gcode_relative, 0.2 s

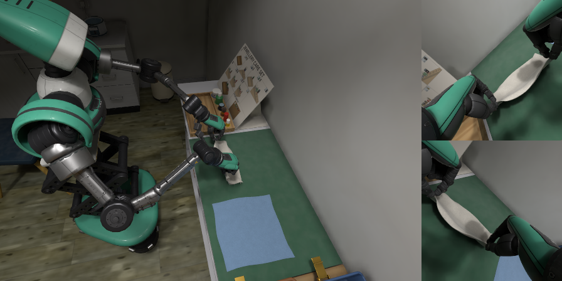R 580 -259 82, 2 -1 -100, 99 15 1, 0, tips 14 38 126, 17 50 125, 6 45 63, -10 43 56, -22 42 51. L 578 -83 86, 1 0 -100, -99 14 -1, 0, tips 16 -40 124, 17 -54 124, 7 -45 62, -10 -43 56, -22 -42 51. Base. Camera 373 -729 863, 18 62 -76, 98 -22 5

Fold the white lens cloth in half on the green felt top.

T1 G91 G1 X-16.7 Y-0.1 Z-18.0
T2 G91 G1 X-16.3 Y-0.4 Z-17.9
